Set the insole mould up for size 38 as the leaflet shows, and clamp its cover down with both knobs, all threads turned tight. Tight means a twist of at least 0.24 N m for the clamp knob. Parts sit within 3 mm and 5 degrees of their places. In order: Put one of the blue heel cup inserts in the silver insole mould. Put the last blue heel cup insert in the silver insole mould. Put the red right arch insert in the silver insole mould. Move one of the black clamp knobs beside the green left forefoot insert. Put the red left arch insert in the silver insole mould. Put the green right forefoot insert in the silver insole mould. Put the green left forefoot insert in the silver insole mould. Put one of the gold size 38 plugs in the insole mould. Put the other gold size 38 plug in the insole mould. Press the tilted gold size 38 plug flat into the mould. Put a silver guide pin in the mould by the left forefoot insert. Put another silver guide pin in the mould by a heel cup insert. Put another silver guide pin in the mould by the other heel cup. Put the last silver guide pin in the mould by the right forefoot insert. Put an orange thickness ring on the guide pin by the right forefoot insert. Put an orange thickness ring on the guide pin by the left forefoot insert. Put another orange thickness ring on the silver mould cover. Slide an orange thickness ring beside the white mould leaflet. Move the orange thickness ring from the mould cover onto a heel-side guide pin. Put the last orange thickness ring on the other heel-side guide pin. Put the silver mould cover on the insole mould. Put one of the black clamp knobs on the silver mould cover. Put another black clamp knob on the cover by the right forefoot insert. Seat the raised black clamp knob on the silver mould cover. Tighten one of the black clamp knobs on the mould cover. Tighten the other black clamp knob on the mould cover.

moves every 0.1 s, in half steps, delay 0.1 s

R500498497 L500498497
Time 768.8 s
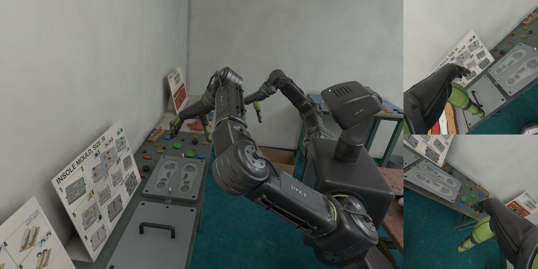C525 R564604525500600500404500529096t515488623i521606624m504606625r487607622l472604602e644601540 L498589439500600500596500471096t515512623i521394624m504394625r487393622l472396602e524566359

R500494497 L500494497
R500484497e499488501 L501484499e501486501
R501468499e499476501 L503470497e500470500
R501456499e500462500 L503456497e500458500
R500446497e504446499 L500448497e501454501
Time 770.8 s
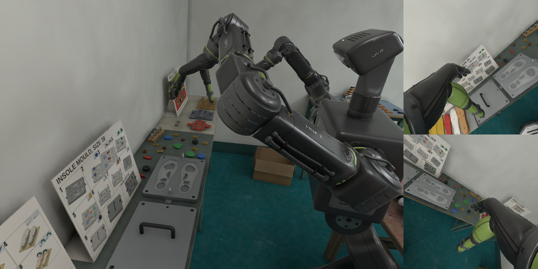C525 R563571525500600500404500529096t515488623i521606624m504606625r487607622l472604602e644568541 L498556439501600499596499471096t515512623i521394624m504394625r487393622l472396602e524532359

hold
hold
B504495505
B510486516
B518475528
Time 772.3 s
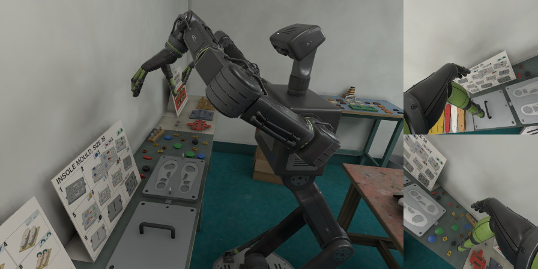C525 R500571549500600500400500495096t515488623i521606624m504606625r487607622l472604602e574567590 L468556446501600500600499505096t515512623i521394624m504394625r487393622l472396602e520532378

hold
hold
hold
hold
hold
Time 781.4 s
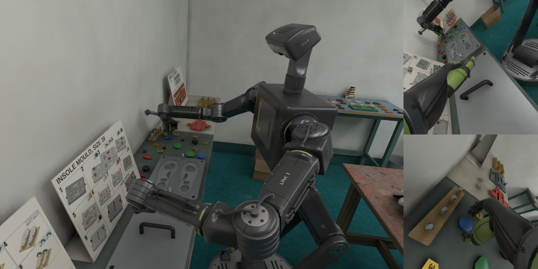C525 R462664594500600500522500598050t515514624i523580625m507579625r490540566l479539560e534616568 L477652406500600500486500401000t565405579i523420605m505416611r487422606l469432591e534593345

R501510499
R501504499
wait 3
Rt500500501
hold
hold
R501498499t500505500i500496501m500496501
R500494500
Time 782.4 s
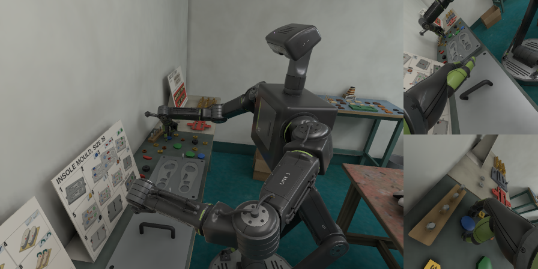C525 R461666594500600500522500598050t515515625i523580625m507579625r490540566l479539560e534617567 L477652406500600500486500401000t565405579i523420605m505416611r487422606l469432591e534593346

Ri500495500m500495500
Rt500505500i500494500m500494500
Rt500505500i500494500m500494500
R501498499t500505500i500495500m500494500
Rt500500499i500494500m500499500
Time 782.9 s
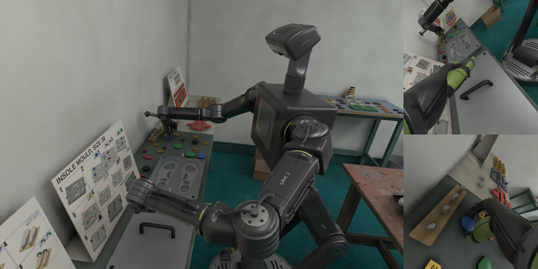C525 R461666594500600500522500598035t515521625i523571626m507571626r490540566l479539560e533617567 L477652406500600500486500401000t565405579i523420605m505416611r487422606l469432591e534593345

R501500499t500504499i500498499m499498499r500500499
Rt501506499r500500498l500500498
Rm500498499r500500497
Rt501505499r500500497l500500497
R504494499i500498500
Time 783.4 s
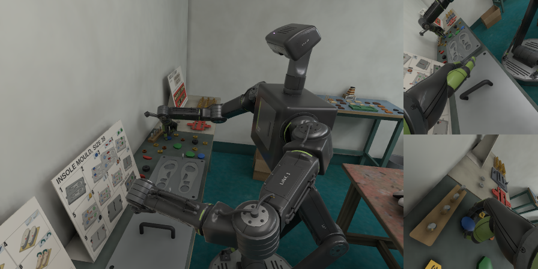C525 R461666594500600500522500598033t515522624i524570625m506570625r490540564l479539558e533617566 L477652406500600500486500401000t565405579i523420605m505416611r487422606l469432591e534593345

R503476497500498500500
R503454494500494500500e503482516
R507430475501484501500e513478526
R515420446500476500500
R524438411499468501500
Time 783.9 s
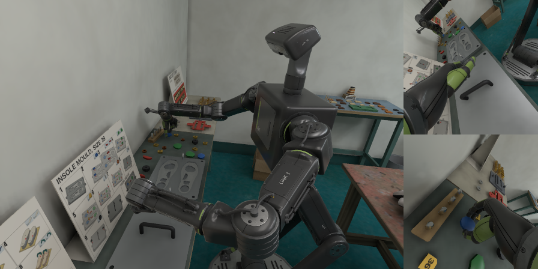C525 R462658592500600500516500599033t515522624i524570625m507570625r490540563l478539556e535614570 L477652406500600500486500401000t565405579i523420605m505416611r487422606l469432591e534593345

R531464385499462501500t500504500r500501499l500500499
R535486374499458499500
R535494371499456499500e513516496
R535498374499452499500
R535498374499450499500
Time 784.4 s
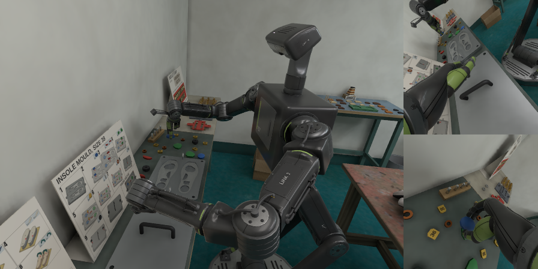C525 R469649563499600501481499598033t515522625i524570625m507570625r490541562l478539556e542617572 L477652406500600500486500401000t565405579i523420605m504416611r487422606l469432591e534593346

R535498371497450500500e492514485
R533498370497448500500e482508484
R533496373499448499500e477508478
R533496373499448499500e470510470
R535498371497448500500e465512464
